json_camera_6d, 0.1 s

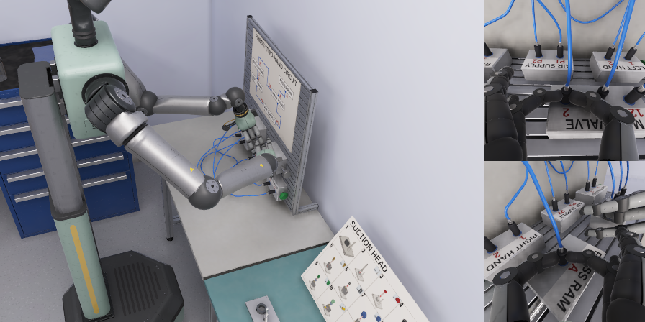R 99 -3 1910, 6 -6 100, -22 -97 -5, 7, tips 0 -16 129, 23 78 145, 0 9 131, -23 78 145. L 42 -101 2022, 29 61 74, -33 -67 67, 7, tips 0 15 130, 23 -77 145, 0 -10 131, -23 -78 145. Base. Camera 1427, 4 -75 -66
{"right": {"position": [0.099, -0.003, 1.910], "rotation": [-0.974, 0.216, 0.068, -0.219, -0.975, -0.047], "gripper": 0.007, "thumb": [0.000, -0.016, 0.129], "index": [0.023, 0.078, 0.145], "middle": [0.000, 0.009, 0.131], "ring": [-0.023, 0.078, 0.145]}, "left": {"position": [0.042, -0.101, 2.022], "rotation": [-0.901, 0.434, -0.006, -0.325, -0.666, 0.672], "gripper": 0.007, "thumb": [0.000, 0.015, 0.130], "index": [0.023, -0.077, 0.145], "middle": [0.000, -0.010, 0.131], "ring": [-0.023, -0.078, 0.145]}, "base": [0.000, 0.000, 0.000]}

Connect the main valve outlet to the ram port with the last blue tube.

{"right": {"position": [0.100, -0.004, 1.910], "rotation": [-0.973, 0.218, 0.073, -0.222, -0.974, -0.049], "gripper": 0.007, "thumb": [0.000, -0.017, 0.129], "index": [0.023, 0.078, 0.145], "middle": [0.000, 0.010, 0.131], "ring": [-0.023, 0.078, 0.146]}, "left": {"position": [0.044, -0.101, 2.022], "rotation": [-0.901, 0.433, -0.001, -0.321, -0.666, 0.673], "gripper": 0.007, "thumb": [0.000, 0.016, 0.130], "index": [0.023, -0.078, 0.145], "middle": [0.000, -0.011, 0.131], "ring": [-0.023, -0.078, 0.145]}, "base": [0.001, 0.000, 0.000]}
